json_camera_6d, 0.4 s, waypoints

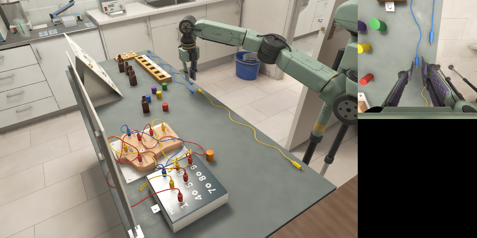R 55 -211 1145, 6 79 61, 87 -34 35, 20. Base. Camera 611, -7 -79 -60
{"arm": {"position": [0.055, -0.211, 1.145], "rotation": [-0.486, -0.508, 0.711, 0.872, -0.340, 0.353], "gripper": 0.020}, "base": [0.000, 0.000, 0.000]}

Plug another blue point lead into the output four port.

{"arm": {"position": [0.059, -0.157, 1.182], "rotation": [-0.475, -0.508, 0.718, 0.877, -0.337, 0.342], "gripper": 0.020}, "base": [0.000, 0.000, 0.000]}
